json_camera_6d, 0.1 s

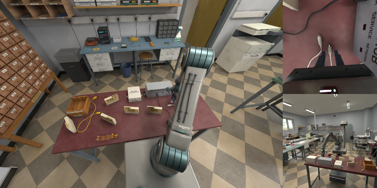R 295 53 873, 0 66 75, -15 -74 65, 30. Base. Head -9 49. Camera 731, 0 -66 -75
{"arm": {"position": [0.295, 0.053, 0.873], "rotation": [-0.988, 0.113, -0.103, -0.153, -0.740, 0.655], "gripper": 0.030}, "base": [0.000, 0.000, 0.000], "head": [-0.148, 0.849]}

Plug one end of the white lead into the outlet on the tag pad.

{"arm": {"position": [0.295, 0.067, 0.889], "rotation": [-0.988, 0.114, -0.102, -0.153, -0.742, 0.653], "gripper": 0.030}, "base": [0.000, 0.000, 0.000], "head": [-0.148, 0.849]}
